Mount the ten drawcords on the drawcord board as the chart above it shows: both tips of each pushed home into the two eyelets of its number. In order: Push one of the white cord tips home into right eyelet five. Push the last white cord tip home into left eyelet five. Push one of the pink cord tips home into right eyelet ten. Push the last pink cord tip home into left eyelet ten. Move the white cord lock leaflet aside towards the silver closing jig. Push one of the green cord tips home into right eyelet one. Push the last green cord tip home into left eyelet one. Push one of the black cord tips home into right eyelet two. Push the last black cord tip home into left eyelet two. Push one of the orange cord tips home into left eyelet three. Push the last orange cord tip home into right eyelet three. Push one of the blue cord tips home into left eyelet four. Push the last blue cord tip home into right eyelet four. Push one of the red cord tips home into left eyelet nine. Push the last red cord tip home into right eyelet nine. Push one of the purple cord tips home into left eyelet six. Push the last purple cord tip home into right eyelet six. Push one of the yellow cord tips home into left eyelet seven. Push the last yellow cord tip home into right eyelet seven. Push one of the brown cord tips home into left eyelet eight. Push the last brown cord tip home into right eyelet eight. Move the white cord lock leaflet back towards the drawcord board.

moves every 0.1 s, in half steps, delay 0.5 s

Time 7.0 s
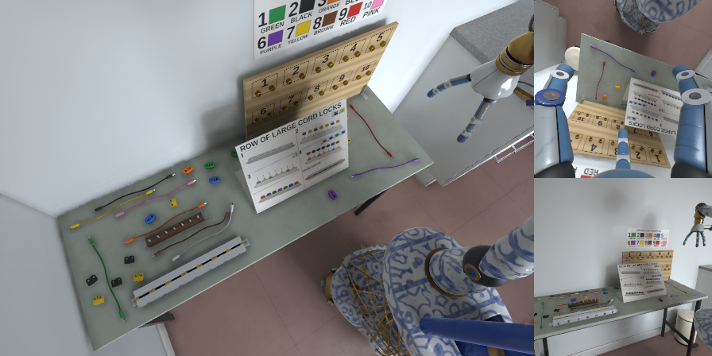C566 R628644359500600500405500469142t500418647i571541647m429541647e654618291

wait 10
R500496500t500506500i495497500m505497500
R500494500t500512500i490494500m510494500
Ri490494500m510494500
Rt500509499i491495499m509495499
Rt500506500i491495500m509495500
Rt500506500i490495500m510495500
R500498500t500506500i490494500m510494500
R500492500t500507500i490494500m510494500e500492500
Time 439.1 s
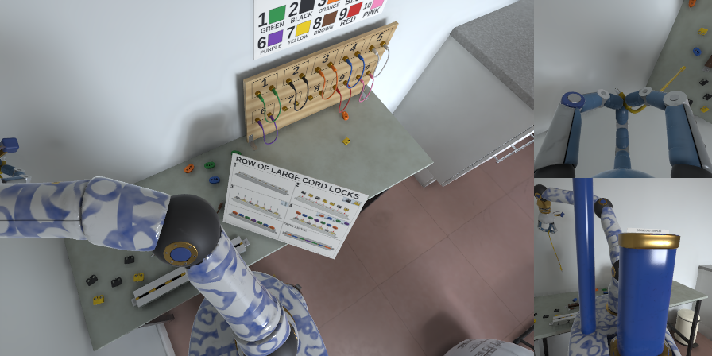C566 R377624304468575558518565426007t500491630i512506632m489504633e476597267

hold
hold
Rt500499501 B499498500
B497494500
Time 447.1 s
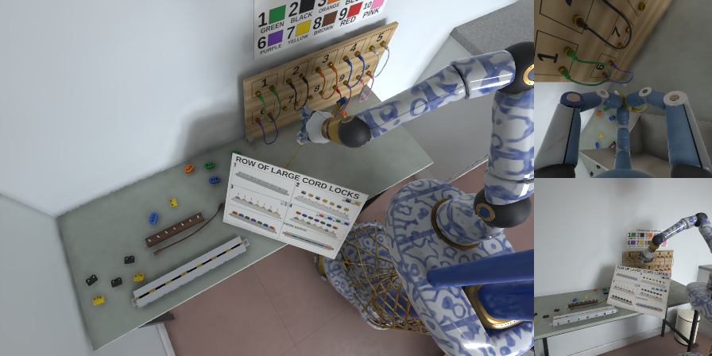C566 R538691373471578555542562434008t500490631i512506632m490506632e625604354

R470516543516486484500
R454498547524486482500
R447488552530488483500m510498494
R451494554530490483500t500501500
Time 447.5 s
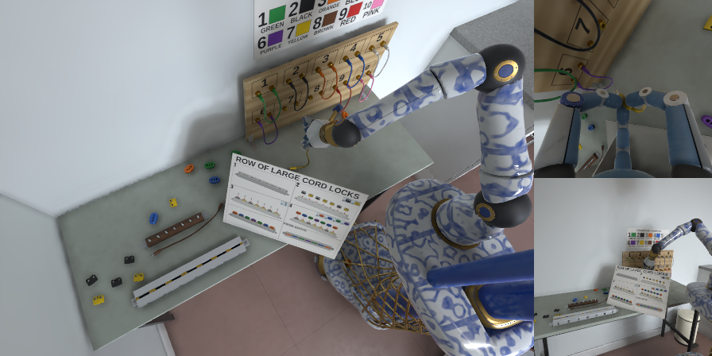C566 R543709379480584550550553431008t500490631i512506632m490506632e622613362

R463508552526494486500e453542495
R479524548523498489500e460548500
R490536544519502491500
R494538539517504493500
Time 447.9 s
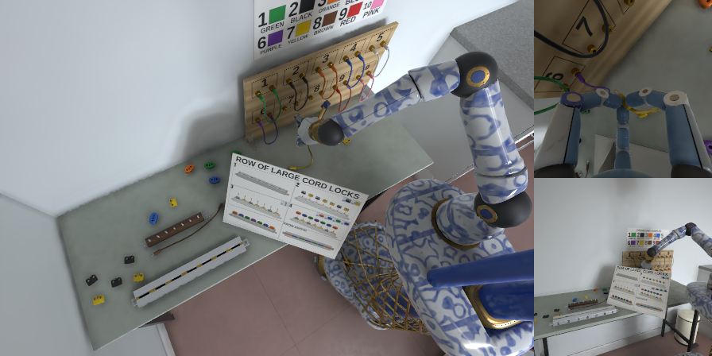C566 R536713388485580559562554443008t500490631i512506632m490506632e612619361

R495532535514504496500t500504498i491495495m509495494
R494522527510502497500
R495514519t500504497
R496506513t500504498
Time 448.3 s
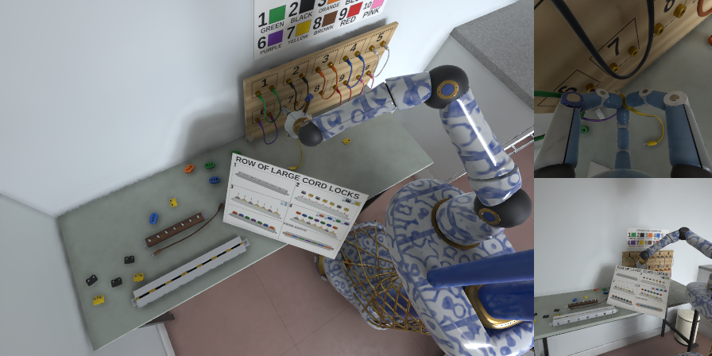C566 R529716400491570571570556455008t500490631i512506632m490506633e603629360

R497502508m510496493
hold
R500498500i491496493
hold
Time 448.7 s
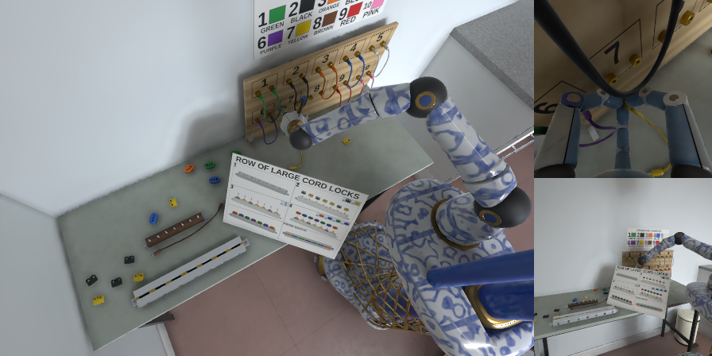C566 R528722406495564577571556457007t500491631i512506633m489505633e598635360

hold
hold
hold
hold
